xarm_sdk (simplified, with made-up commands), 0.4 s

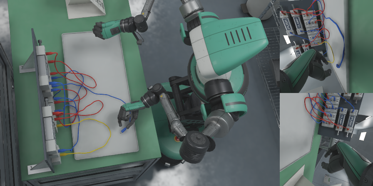R 555 -285 155, 49 -69 -53, 82 57 3, 8, tips 15 31 124, 16 64 125, 7 44 74, -10 40 66, -22 39 59. L 502 168 56, 39 75 -53, -90 44 -4, 8, tips 15 -30 124, 15 -63 125, 7 -44 74, -9 -40 66, -22 -39 59. Base. Camera 720 570 1592, -19 -33 -93, -97 20 13
right.set_servo_cartesian([555.3, -285.3, 154.7, 176.8, 58.1, 121.8])
right.set_gripper_position(72)
right.move_thumb(15.1, 30.5, 124.1)
right.move_index(15.6, 63.6, 124.8)
right.move_middle(6.6, 43.7, 74.3)
right.move_ring(-9.9, 40.4, 65.7)
right.move_little(-21.5, 39.4, 59.5)
left.set_servo_cartesian([502.4, 168.1, 55.6, -176.1, 58.0, -112.7])
left.set_gripper_position(74)
left.move_thumb(15.2, -29.9, 123.9)
left.move_index(15.4, -63.0, 125.0)
left.move_middle(6.7, -43.5, 73.9)
left.move_ring(-9.5, -40.2, 65.7)
left.move_little(-21.6, -38.9, 59.4)
base.move(0.0, 0.0, 0.0)

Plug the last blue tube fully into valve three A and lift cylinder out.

right.set_servo_cartesian([555.4, -285.4, 154.6, 176.8, 58.0, 121.8])
right.move_thumb(15.1, 29.8, 124.2)
right.move_index(15.6, 64.2, 124.8)
right.move_middle(6.5, 43.4, 73.7)
right.move_ring(-9.9, 40.5, 65.0)
right.move_little(-21.4, 38.9, 59.2)
left.set_servo_cartesian([502.4, 167.9, 55.6, -176.1, 58.0, -112.7])
left.set_gripper_position(73)
left.move_thumb(15.3, -29.3, 123.9)
left.move_index(15.3, -63.4, 125.0)
left.move_middle(6.6, -43.2, 74.0)
left.move_ring(-9.5, -40.4, 65.6)
left.move_little(-21.4, -38.8, 59.4)
base.move(-12.7, 23.7, -0.1)
